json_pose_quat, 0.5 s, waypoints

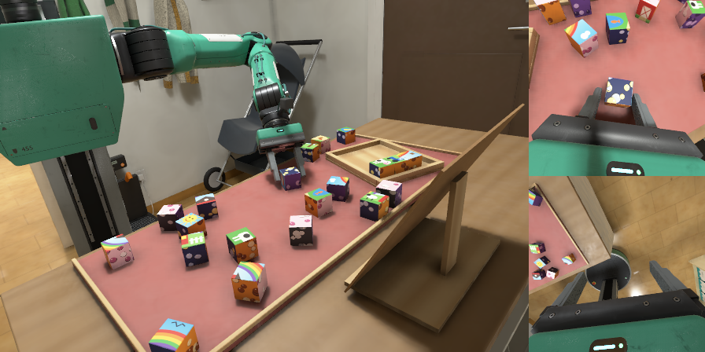R 514 -199 331, 0 0 -100, 0 -100 0, 110. L 394 453 34, 64 -17 -75, -27 -96 0, 52. Base. Camera 1077 73 385, -83 38 -41, 46 88 -11
{"right": {"position": [0.514, -0.199, 0.331], "rotation": [0.001, 1.000, 0.000, -0.001], "gripper": 0.110}, "left": {"position": [0.394, 0.453, 0.034], "rotation": [0.045, 0.928, -0.126, 0.348], "gripper": 0.052}, "base": [0.000, 0.000, 0.000]}

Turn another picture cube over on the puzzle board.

{"right": {"position": [0.515, -0.199, 0.330]}, "left": {"position": [0.407, 0.452, 0.044], "rotation": [0.001, 0.990, -0.136, 0.032]}}
